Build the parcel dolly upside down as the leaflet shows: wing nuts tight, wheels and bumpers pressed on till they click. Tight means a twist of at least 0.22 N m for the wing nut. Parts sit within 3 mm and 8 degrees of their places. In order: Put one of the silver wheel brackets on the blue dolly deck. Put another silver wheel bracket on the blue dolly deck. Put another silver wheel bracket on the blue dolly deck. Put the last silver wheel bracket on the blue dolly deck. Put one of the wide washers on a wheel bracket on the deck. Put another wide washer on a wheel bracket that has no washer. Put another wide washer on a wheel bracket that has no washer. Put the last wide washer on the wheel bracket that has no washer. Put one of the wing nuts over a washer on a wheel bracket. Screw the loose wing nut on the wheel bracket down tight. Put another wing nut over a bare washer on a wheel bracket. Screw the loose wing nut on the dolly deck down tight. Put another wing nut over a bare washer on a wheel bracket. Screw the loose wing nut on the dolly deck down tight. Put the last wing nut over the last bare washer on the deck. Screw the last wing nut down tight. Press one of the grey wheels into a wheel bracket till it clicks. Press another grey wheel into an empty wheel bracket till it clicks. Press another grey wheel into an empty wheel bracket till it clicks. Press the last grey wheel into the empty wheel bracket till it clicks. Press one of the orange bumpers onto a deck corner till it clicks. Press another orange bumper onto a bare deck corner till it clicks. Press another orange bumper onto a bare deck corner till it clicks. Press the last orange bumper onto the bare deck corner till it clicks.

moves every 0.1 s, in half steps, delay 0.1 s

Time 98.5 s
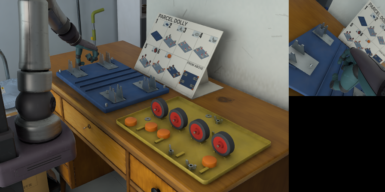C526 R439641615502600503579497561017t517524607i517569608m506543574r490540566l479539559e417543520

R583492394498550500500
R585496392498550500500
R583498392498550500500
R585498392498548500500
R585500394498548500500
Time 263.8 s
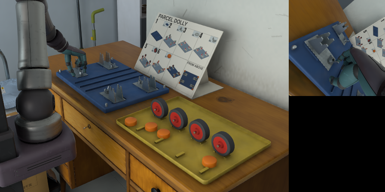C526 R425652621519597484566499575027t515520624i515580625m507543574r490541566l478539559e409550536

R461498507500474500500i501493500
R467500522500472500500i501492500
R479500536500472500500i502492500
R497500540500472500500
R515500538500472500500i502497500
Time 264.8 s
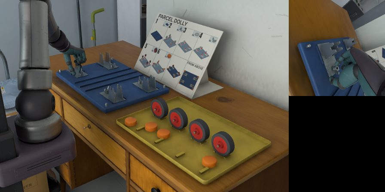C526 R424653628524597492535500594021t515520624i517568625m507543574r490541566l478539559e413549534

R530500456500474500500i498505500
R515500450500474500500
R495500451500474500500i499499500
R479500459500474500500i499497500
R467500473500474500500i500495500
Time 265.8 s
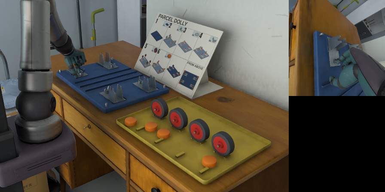C526 R424653619526597501500499600024t515519624i514573625m507543574r490541566l478539559e418545524

R519500541500472500500i501501501
R536500533500472500500i500504501
R548498521500474500500i500506501
R554498505500474500500i499507501
R552498487502474500500i499507500
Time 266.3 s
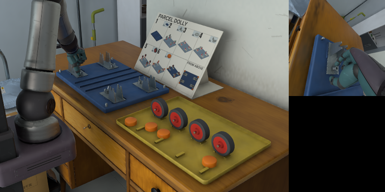C526 R425653627526597505481500598022t515520624i517569625m507543574r490541566l478539559e428547529

R544500472502474500500i498504500
R531498468502480500500
R517498476500488500500
Ri500496499
Ri500495499
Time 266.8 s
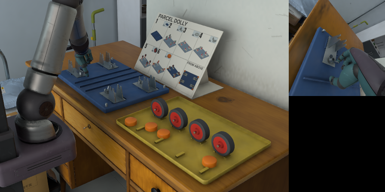C526 R433653624525596510466499594027t515520624i514579626m507543574r490541566l478539559e442549524

Ri500494499
hold
Ri501494500
Ri501494500
Ri501494500
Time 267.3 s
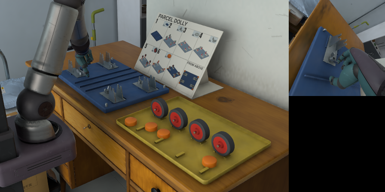C526 R433653623524596509465500594026t515520624i514577625m507543574r490541566l478539559e442549524

hold
hold
hold
R504498488500492502500
R505498480500484502500
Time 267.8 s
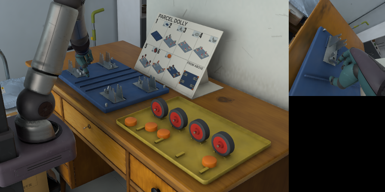C526 R433653623524597509465500594025t515519624i515574625m507543574r490541566l478539559e442549524

R498496471500478502500
R486496468500476500500
R473496472500476500500
R464498483500474500500
R462500499500474500500i501497500
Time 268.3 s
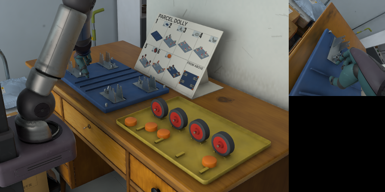C526 R432653619523597512454500589024t515519624i514573625m507543574r490541566l478539559e451551519

R464500515500474500500i501499500
R472500528500476500500i501502500
R485500538500476500500
R500500542500476500500i500505500
R516498543500474500500i500506501
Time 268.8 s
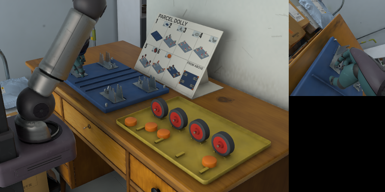C526 R426653622520597516439500579022t515520624i516569625m507543574r490541566l478539559e459557522

R531498537502476500500i499508501
R545498526502476500500i499508501
R551498509502476500500
R551498493500476500500i499502500
R543498478500476500500
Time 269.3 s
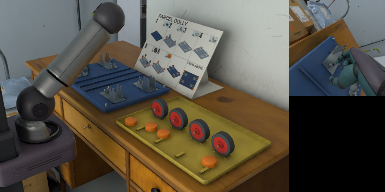C526 R431653629517597519426500568026t515520624i516578626m507543574r490541566l478539559e473569526

R533498466500476500500i499497500
R518500460500476500500i499495500e545540468
R502500458500476500500i499493500
R485500462500476500500i500491500
R472500470500474500500i502490499
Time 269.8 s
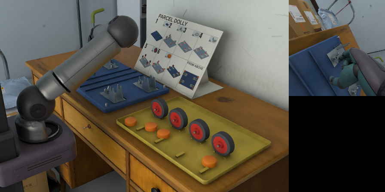C526 R436653624514597522416499554028t515520624i513581626m507543574r490541566l478539559e483578521

R462500485500474500500
R458502498498474500500i502494499
R463502519498474500500
R471502532498474500500i501502501
R486500543500476500500i500504501
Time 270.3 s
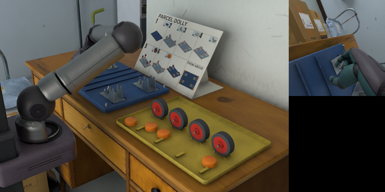C526 R430653622510597524408500539021t515520624i516568624m507543574r490541566l478539559e485583523

R500500542500476500500i500506501
R506498533i499507501
Ri498508501
hold
Ri499503500
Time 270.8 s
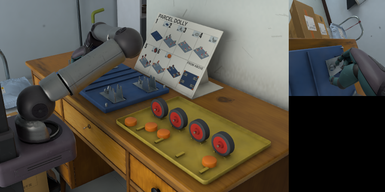C526 R429653629506597524403500526024t515520624i516574626m507543574r490541566l478539559e485590532

Ri499501500
hold
Rt499504501
R498498498502502500500
R494498497502506500500t500504500i500499500
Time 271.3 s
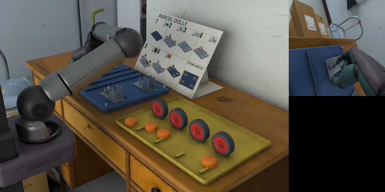C526 R429653630506597524403500526025t515520624i515577626m507543574r490541566l478539559e485590532

R492498497500508500500t500505500
R491498495500508498500t500503499i500496499
R489500494500508498500t501507499i501492499m500500498r500500499l500500499
R489500494500510500500t501512497i501486498m500500497r500500497l501500497
R493500495498522502500t501512497i501487498m500500497
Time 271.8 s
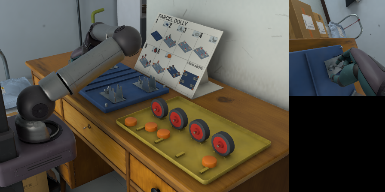C526 R428653630508597525405500530016t515528624i515573625m507543574r490541565l478539559e484588531

R494498497498534502500t501510497i501489497m500500497r500500497l501501497
R498498498496544501500t501506499i501493499m500500497r500500497
R498498498496548501500t501501500i500499500m500500497l500500498
R498498500495550503500t500500501m500500497r500500497l500500498
R498498500495550503500m500500497
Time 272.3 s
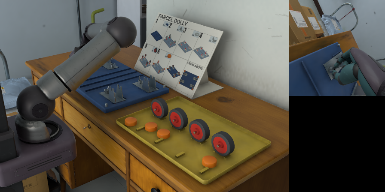C526 R427653629512597520414500550002t515536622i516562624m507544569r490541561l479540555e479579530

R498498500497552504500m500501498r500501499l500501499
R500498500497552504500t502501500i499501501m500501500l500501500
R498498500497552504500m500500501r500501501l500500501
R500500500497552506500
R500500500497552506500m500500501
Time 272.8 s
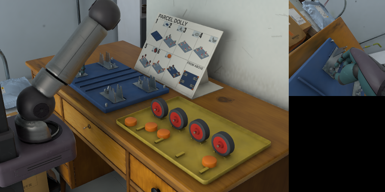C526 R427653629515598512436500577004t514535623i516564625m507544566r490541559l478541553e466564529

R500500500497552506500t502501500m500500502r500500501l500500501
R500498500499552504500t502500500i500501500r500499502l501500502
R500498500499550504500m500500503
R500498500499550504500t502499500i500502500r500499502l500499502e408466508
R500498498499548504500t502500501m499500502r500500502
